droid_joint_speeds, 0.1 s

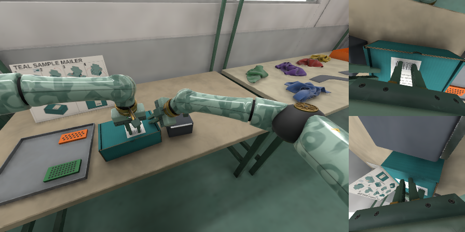R joints 95 13 -95 75 105 -40 -53, 610 104 897, 25 70 -67, -77 -27 -57, 10. L joints 112 33 -108 96 118 -91 108, 553 166 891, 10 4 -99, -34 94 0, 24. Torso joints 240. Base. Head 0 41. Camera 191 0 1283, 76 0 -65, 0 -100 0

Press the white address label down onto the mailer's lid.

[0.00, 0.00, 0.00, 0.01, -0.01, 0.00, 0.01, 0.91, 0.00, 0.00, 0.00, 0.01, 0.00, 0.00, 0.01, 0.78, 0.000, 0.000, 0.000, 0.00, 0.00, 0.00]
